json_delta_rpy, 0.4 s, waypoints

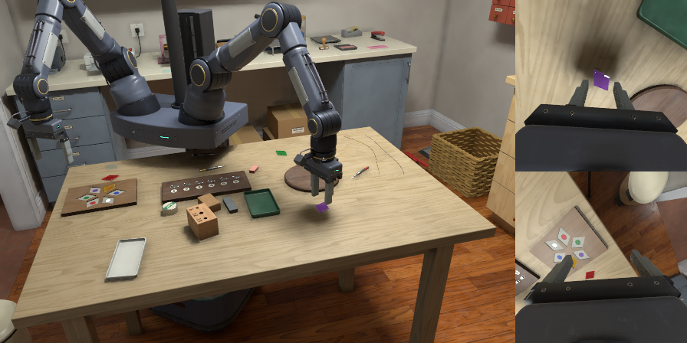R 481 -127 148, 0 0 -100, 12 -99 0, 110. L 239 651 43, 1 -1 -100, -52 -85 0, 47. Base. Camera 1244 963 685, -79 -40 -47, -43 90 -5

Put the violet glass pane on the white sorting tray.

{"right": {"position": {"x": -0.1, "y": -1.8, "z": -0.2}}, "left": {"position": {"x": -2.6, "y": 0.7, "z": -32.7}, "rotation": {"roll": 0.4, "pitch": 0.4, "yaw": 1.7}}}
